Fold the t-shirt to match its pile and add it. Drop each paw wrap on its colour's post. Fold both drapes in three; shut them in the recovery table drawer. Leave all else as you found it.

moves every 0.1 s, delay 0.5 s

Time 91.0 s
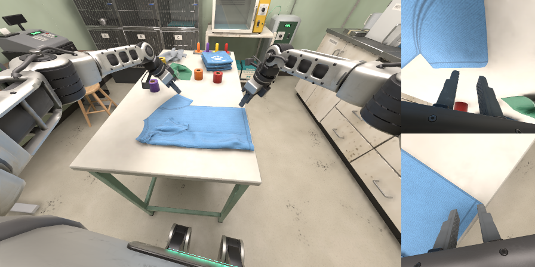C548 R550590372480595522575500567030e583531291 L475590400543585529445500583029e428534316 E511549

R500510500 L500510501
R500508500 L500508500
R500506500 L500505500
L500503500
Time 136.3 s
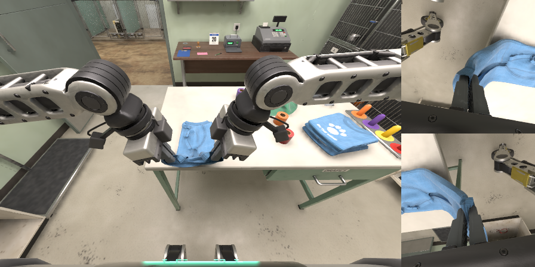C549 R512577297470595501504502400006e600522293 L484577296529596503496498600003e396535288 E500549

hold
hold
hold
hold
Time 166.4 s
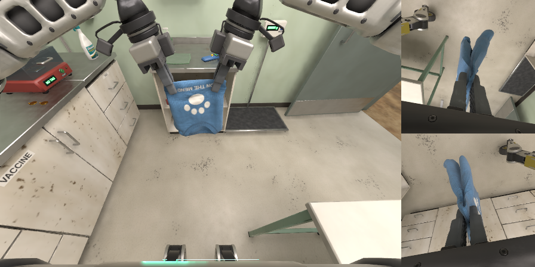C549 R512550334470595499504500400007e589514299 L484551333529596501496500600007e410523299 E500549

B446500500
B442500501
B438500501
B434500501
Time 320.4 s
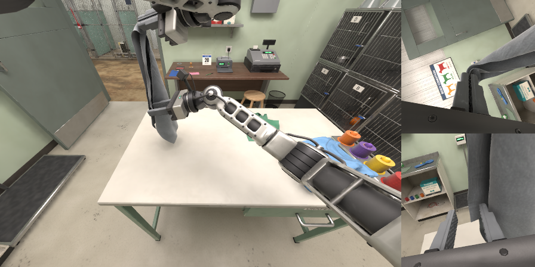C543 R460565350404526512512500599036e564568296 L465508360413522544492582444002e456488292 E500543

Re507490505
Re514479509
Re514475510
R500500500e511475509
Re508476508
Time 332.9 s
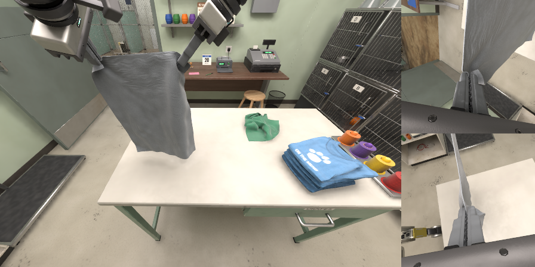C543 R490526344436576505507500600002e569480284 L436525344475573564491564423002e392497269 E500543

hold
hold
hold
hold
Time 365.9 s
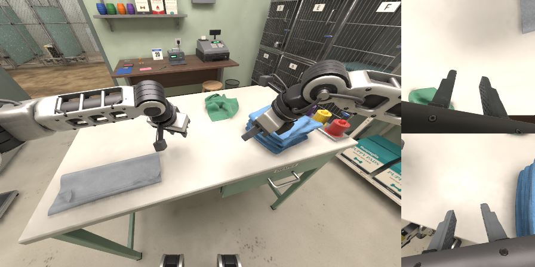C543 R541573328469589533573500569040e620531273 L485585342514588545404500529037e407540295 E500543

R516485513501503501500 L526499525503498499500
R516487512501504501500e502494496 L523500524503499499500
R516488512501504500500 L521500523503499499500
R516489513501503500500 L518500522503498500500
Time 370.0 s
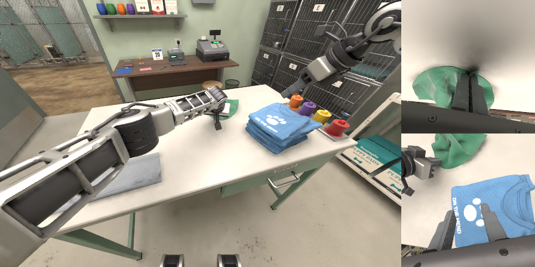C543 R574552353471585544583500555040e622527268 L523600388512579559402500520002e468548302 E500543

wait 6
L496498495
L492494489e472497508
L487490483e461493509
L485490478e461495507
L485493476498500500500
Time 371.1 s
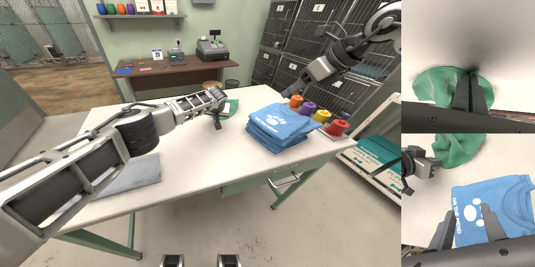C543 R574552353471585544583500555040e622527268 L523600388512580559402500520002e468548302 E500543

L485497475496500501500
L485499475496500501500
L485499474496500501500
L485500473496500501500
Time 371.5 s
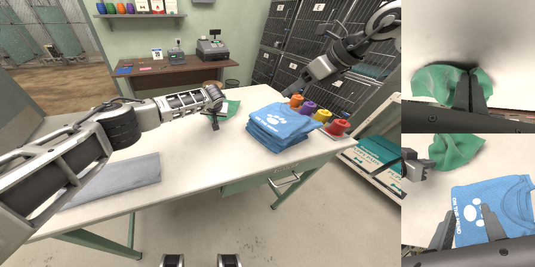C543 R574551353471585544583500555040e622527268 L519596382512580559402500520002e458546305 E500543

L486500473496500501500
L486500473495500501500
L486499473495500501500e480496497
L486499473496500501500e481496497
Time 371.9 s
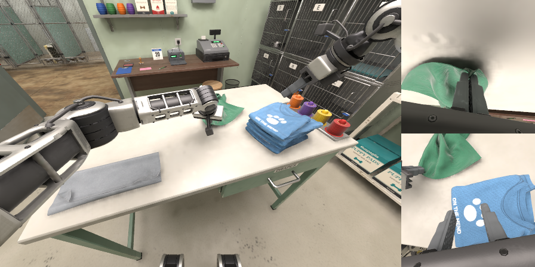C543 R574551353471585544583500555040e622527268 L512595371511582556402500520002e444545305 E500543

Re500497499 L487500472496499501500e482498496
L487501471496500501500
L487500470496500501500
L487500469496500501500
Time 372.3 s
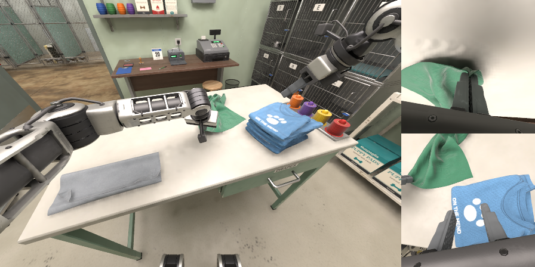C543 R574551353471585544583500555040e622527268 L506595359510586550402500520002e434546304 E500543

L487500469496500501500
L487500469496500500500
L488500470496500500500
L491500475496500501500e492496497
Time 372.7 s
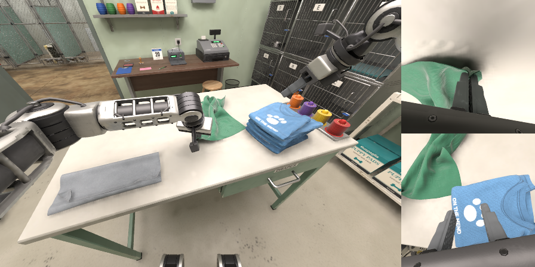C543 R574551353471585544583500555040e622526268 L500594347509588546402500520002e426544303 E500543

L495500482e494497498
L497500492
hold
hold
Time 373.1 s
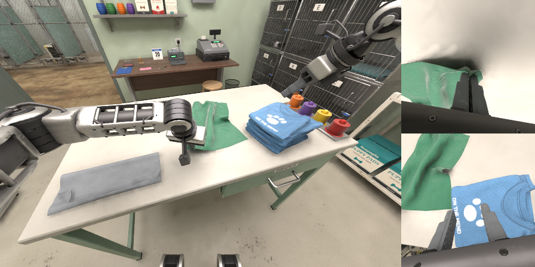C543 R574551353471585544583500555040e622526268 L494594333509591541402500520002e419545300 E500543

hold
hold
L500500500
R499500499500499500497
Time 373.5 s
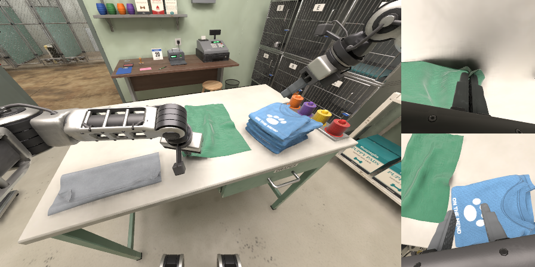C543 R574552353471585544583500555040e622526268 L492595327508592538402500520002e416545299 E500543

R495500498499496498500
R491500496498492496500
R487501495498489494500
R486502494498487494500
R486502493498486494500
R486502493498487493500
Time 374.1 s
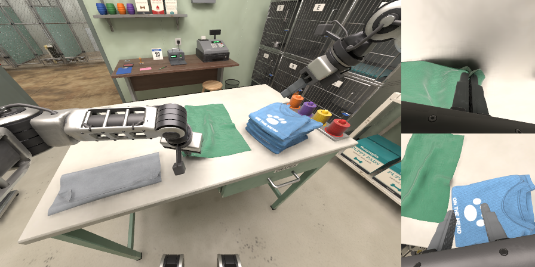C543 R574552352471585543583500556037e622526268 L492595327508592538402500521002e416545299 E500543

R486503494497487493500
R487504494497486493500
R488505494498486494500
R488506494498487494500
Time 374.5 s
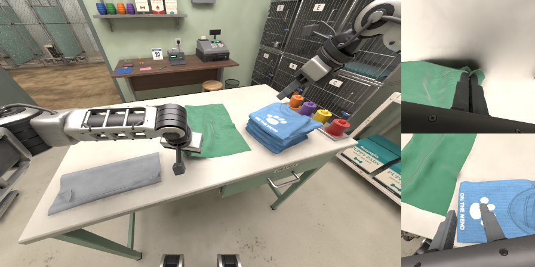C543 R568552350472589535572495570037e620525272 L492595327508592538402500520002e416545299 E500543

R488507494497487493500
R488507495497487493500
R488507496498487494500
R489508496498486494500
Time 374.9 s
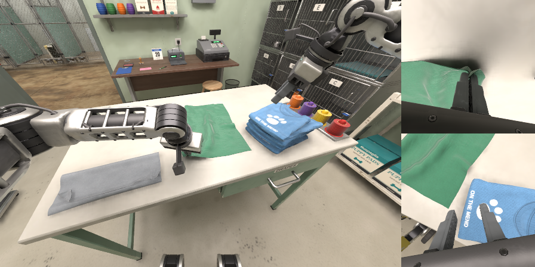C543 R563554347475593526555491583037e617524276 L492595327508592538402500520002e416545299 E500543

R490509495498486493500
R490509495498487493500
R489509495497487494500
R490512496497487494500
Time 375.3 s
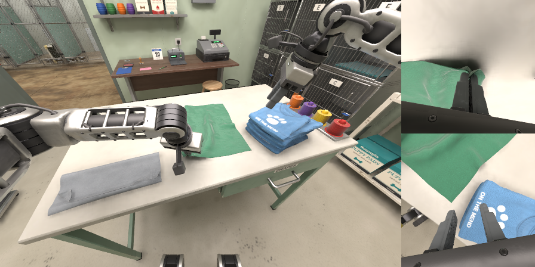C543 R557556345480596518536490593037e613524281 L492595327508592538402500520002e416545299 E500543

R491519496498487493500
R491526496498486493500
R491533497497486494500e491508508
R491538497498487494500e491509508
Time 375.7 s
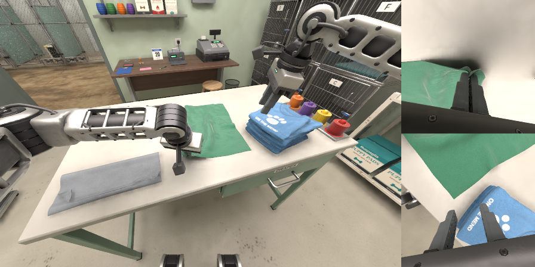C543 R553560343486598511515491598037e609523285 L492595327508592538402500520002e416545299 E500543

R492543497498487493500
R493540497498488494500
R495531498498491496500
R497518499499494498500
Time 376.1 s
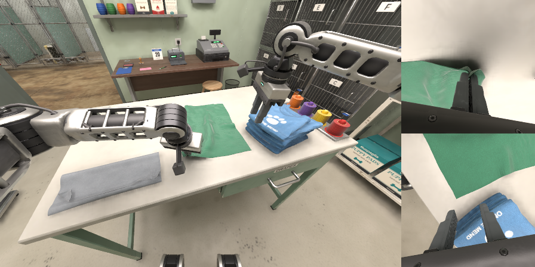C543 R548570341495600505494494600037e604525289 L492595327508592538402500520002e416545299 E500543

R499508499
hold
hold
hold
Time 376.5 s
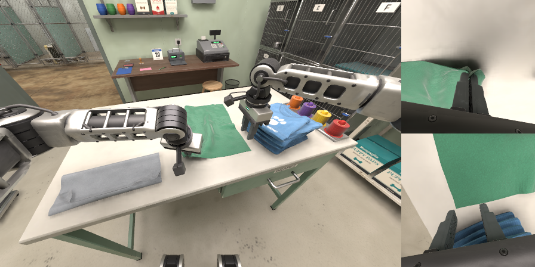C543 R545588340503600501475499597037e600531293 L492595327508592538402500520002e416545299 E500543

hold
hold
R500499501
hold
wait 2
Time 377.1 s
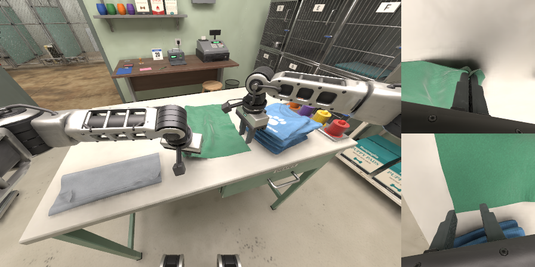C543 R545591340504600501472500596037e598533294 L492595327508592538402500520002e416545299 E500543

R500504501
R500508501
R500513501
R500516501
R500518501
R500517501
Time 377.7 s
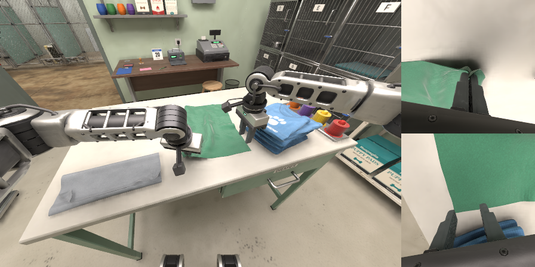C543 R545591340504600501472500596037e598533294 L492595327508592538402500520002e416545299 E500543

R500513501
R500508501
R500504500
hold
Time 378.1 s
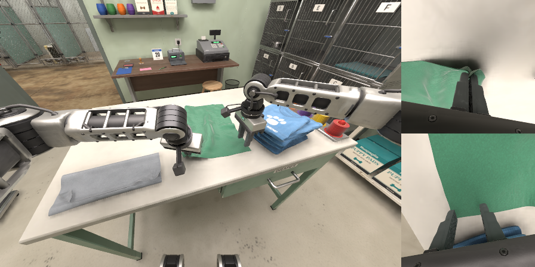C543 R545597341504600501472500596037e598535294 L492595327508592538402500520002e416545299 E500543

hold
R500501500500500499492
hold
R500501500500500500492
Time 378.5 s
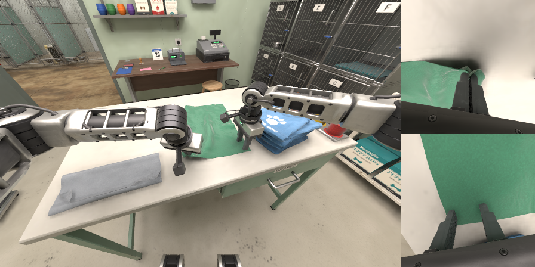C543 R545602341504600501472500596037e597538294 L492595327508592538402500520002e416545299 E500543

hold
R500501500500500500492
hold
R500501500500500500495
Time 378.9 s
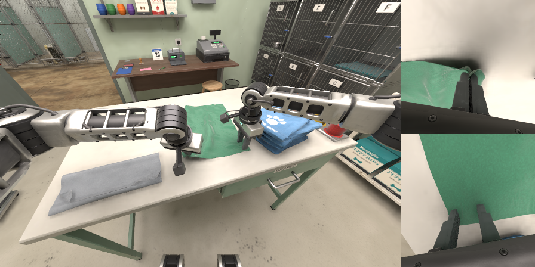C543 R545602341505600501472500596029e597538295 L492595327508592538402500520002e416545299 E500543

hold
R500501500500500500497
hold
hold
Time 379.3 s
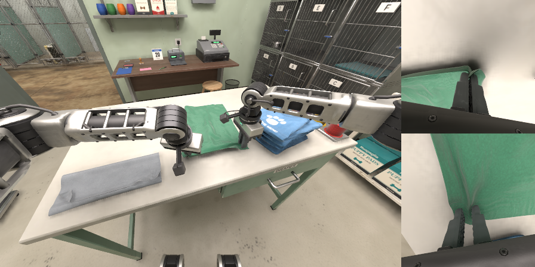C543 R545602341505600501472500596013e597538295 L492595327508592538402500520002e416545299 E500543

hold
R500501500500500500497
hold
hold
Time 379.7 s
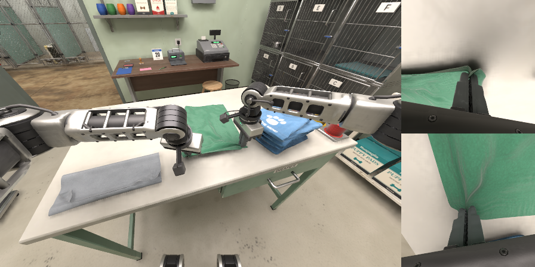C543 R545602341505600501472500596003e597538295 L492595327508592538402500520002e416545299 E500543

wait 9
R499494501502499503500 L499494499498497501500
R498486502505499505500 L498487499496493502500
R497477504507498508500 L497480500494490503500
R496472506508498510500 L496476500493488503500
R495469507509498510500 L495472501493487504500
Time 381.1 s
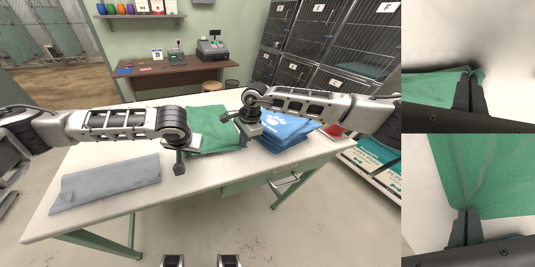C543 R545602341505600501472500596002e597538295 L492595327508592538402500520002e416545299 E500543

R495468508509497510500 L495471502493487504500
R495467509509498508500e507496495 L496469503497491503500e508477504
R494466510508499505500e503499498 L496468505502495503500e503468502
R494465512508500503500e500483500 L494466508506498503500e501465499
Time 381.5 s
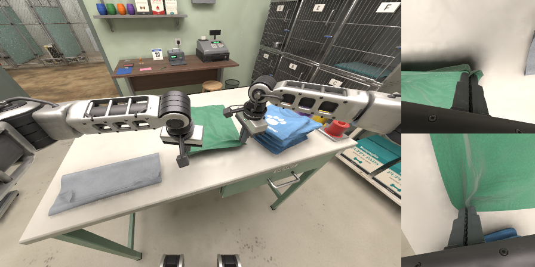C543 R544594342496599509470490595002e601536292 L491589327501595533400498509002e418543300 E500543

R493463514508500503500 L493464512507500503500e498464496
R493462515507500503500 L492462515507500502500e498468495
R493463516507500502500 L493462517507500502500e498468493
R493462518508500502500 L492462519507500503500e499469492
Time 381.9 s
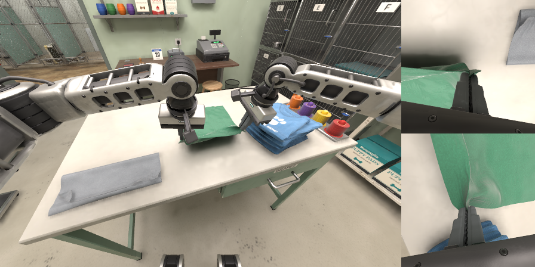C543 R541580346483596522470474592002e606534288 L489575328492596526400493494002e423535303 E500543

R493462518508500502500 L492462520508500503500e500475493
R492463519507500503500 L492463521508500503500e501481494
R492465520507500503500 L491464521508500503500
R492466520508500503500 L491465521508500502500
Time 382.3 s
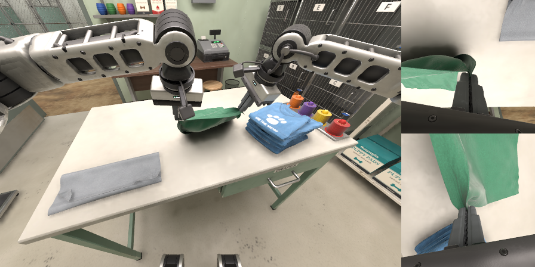C543 R538564352478592532471463588002e605526289 L486559333488593535401490492002e422519302 E500543

R492466521508500502500 L491466521507500502500
R492467522508500502500 L491467522507500503500
R491468524508500503500 L491468523508500503500
R491468525508500503500 L490468525508500503500
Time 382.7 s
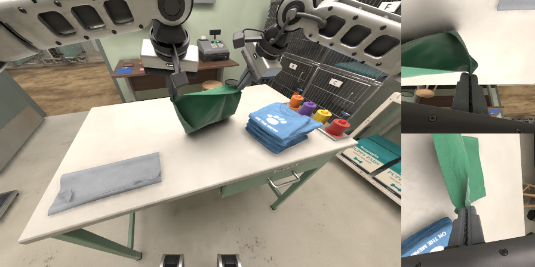C543 R535547360475587542473452583002e601520291 L482542342484588546401487491002e422508299 E500543

R490469526508500502500 L490469526508500503500
R490470527508501502500 L489470527508500503500e506488496
R491471527508501503500 L489471526508500502500
R493477521507500502500 L492477521507500502500
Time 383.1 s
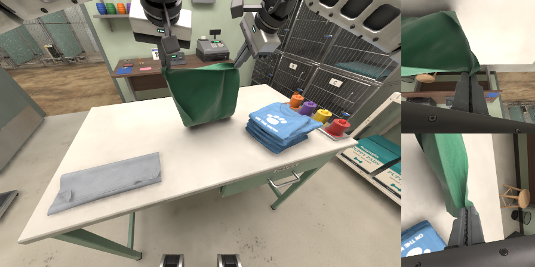C543 R532532369472581552474442577002e595515294 L479528352481582555402485490002e424502297 E500543

R495485515505500501500 L495485515505500502500
R497493508 L497492508
R499497503501500501500
hold
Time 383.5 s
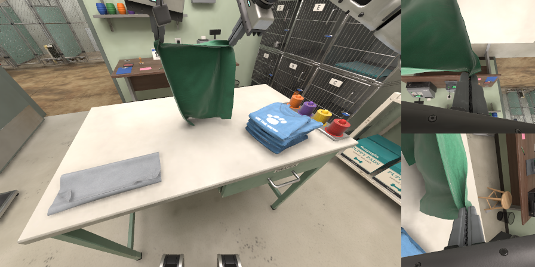C543 R527519381469574560477433570002e586511297 L474514363478574564402482488002e426498295 E500543

hold
hold
hold
hold
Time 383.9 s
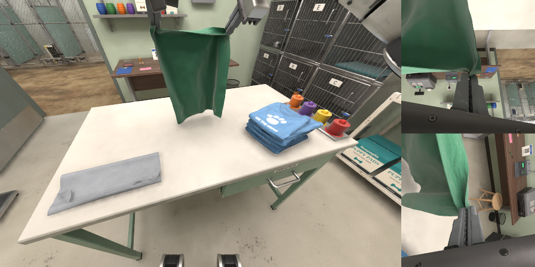C543 R525513386468570564478429567002e580508299 L472508369477570568403481487002e428496295 E500543

hold
hold
hold
hold
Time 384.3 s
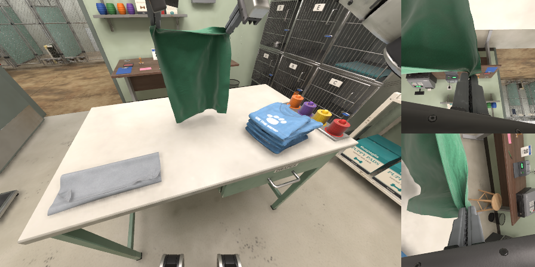C543 R525513387468569564478428566002e580508299 L472508369477570568403481487002e428496295 E500543

hold
hold
hold
hold
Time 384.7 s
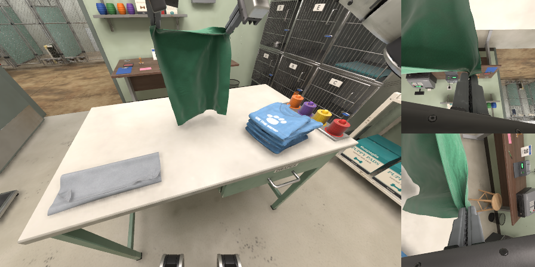C543 R525513386468569564478428566002e580508299 L472508369477570568403481487002e428496295 E500543

hold
hold
hold
hold
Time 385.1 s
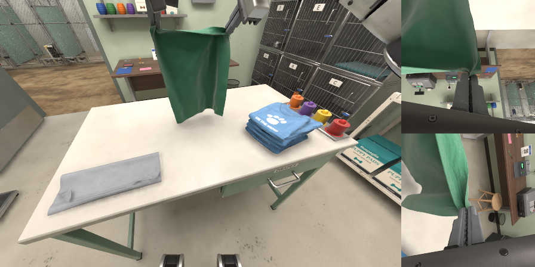C543 R525513386468569564478428566002e580508299 L472508369477570568403481487002e428496295 E500543

hold
hold
hold
hold
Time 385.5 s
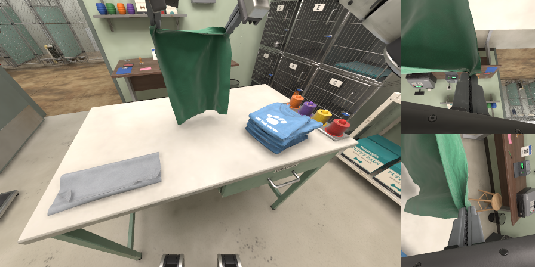C543 R525513386468569564478428566002e580508299 L472508369477570568403481487002e428496295 E500543

hold
hold
hold
hold
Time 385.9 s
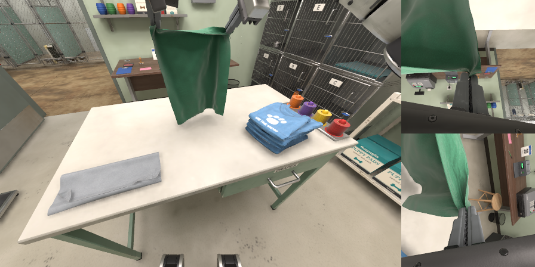C543 R525513386468569564478428566002e580508299 L472508369477570568403481487002e428496295 E500543

hold
hold
hold
hold
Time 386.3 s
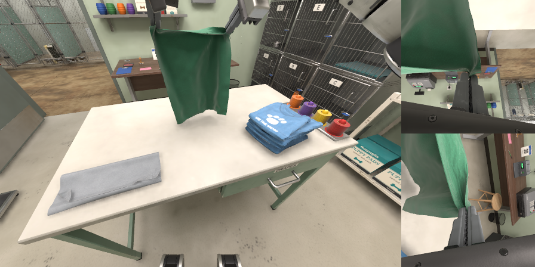C543 R525513386468569564478428566002e580508299 L472508369477570568403481487002e428496295 E500543

hold
hold
hold
hold
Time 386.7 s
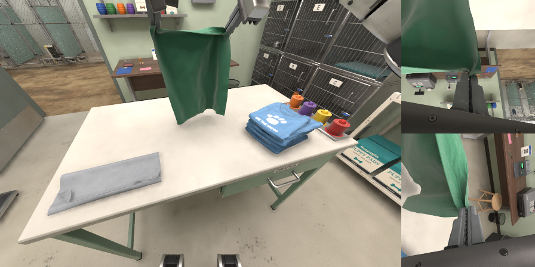C543 R525513386468569564478428566002e580508299 L472508369477570568403481487002e428496295 E500543

hold
hold
R501506499 L499502499
R502512497 L499504497
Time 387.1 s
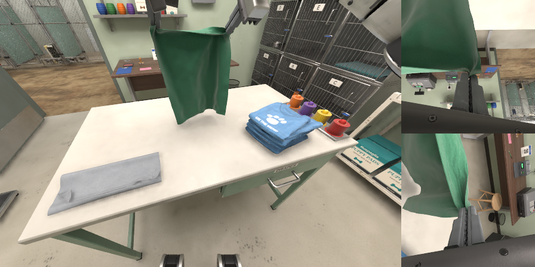C543 R525513386468569564478428566002e580508299 L472508369477570568403481487002e428496295 E500543

R504517495 L499506494499500500500
R505518492499500499500 L500508490498500499500
R506516488497500498500 L503510486497500499500
R508513483495501498500 L505510482495499499500
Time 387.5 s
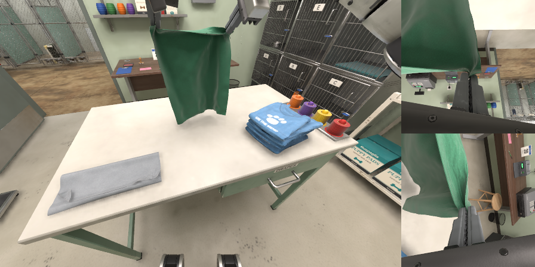C543 R525513386468569564478428566002e580508299 L472509369477570568403481487002e428496295 E500543

R509511479494501498500 L506510479494499499500
R510511477494500498500 L507511476494500498500
R510511476494500498500 L507512475494500498500e496499498
R509511476495500498500 L507513475494499499500e497498498
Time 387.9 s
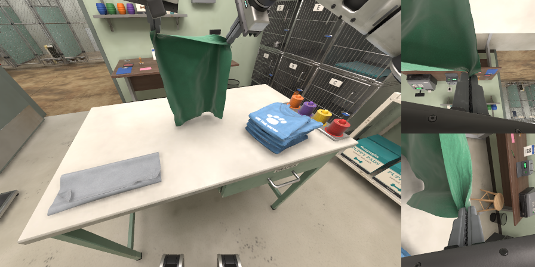C543 R527521383468570564478429567002e585512298 L472511365478571567402482487002e426497294 E500543

R509512478495500498500 L507513477494499499500e497497497
R508513480495500498500 L507514479494500498500e497494495
R508515481494501498500 L506515481495500498500e497497497
R508516481494501498500 L505515481495500499500e497500499
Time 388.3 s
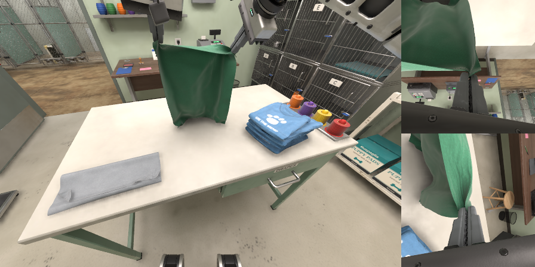C543 R530525374470576558476435572002e591513295 L475516356480576561402484489002e424498295 E500543

R507517482495500498500 L505516481495500499500e498499498
R507517483495500498500 L505517481495500499500e498496496
R507517483495500498500 L505517482495500499500e498498498
R507518483495500498500 L505518482494499499500e499502501
